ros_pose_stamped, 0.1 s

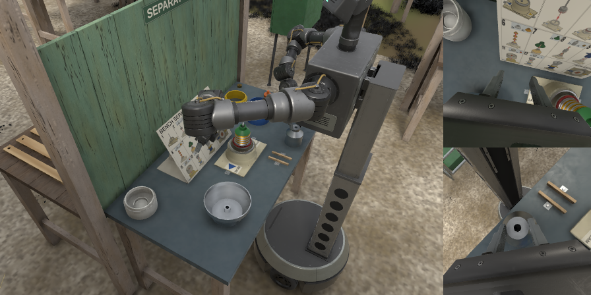R 211 -147 109, -47 32 -82, 56 83 0, 44. L 483 319 213, 34 1 -94, 2 -100 0, 54. Base. Camera -134 1179 1194, 37 -62 -69, -86 -52 0
right_pose: {position: {x: 0.2105, y: -0.1470, z: 0.1088}, orientation: {x: -0.279, y: -0.913, z: -0.089, w: 0.285}}
right_gripper: {position: 0.0444}
left_pose: {position: {x: 0.4832, y: 0.3188, z: 0.2134}, orientation: {x: -0.985, y: -0.007, z: -0.174, w: 0.002}}
left_gripper: {position: 0.0542}
base: {forward: 0.0000, left: 0.0000, turn_left: 0.000}

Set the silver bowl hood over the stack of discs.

right_pose: {position: {x: 0.2131, y: -0.1472, z: 0.1217}, orientation: {x: -0.281, y: -0.912, z: -0.089, w: 0.285}}
right_gripper: {position: 0.0344}
left_pose: {position: {x: 0.4830, y: 0.3189, z: 0.2134}, orientation: {x: -0.985, y: -0.007, z: -0.173, w: 0.002}}
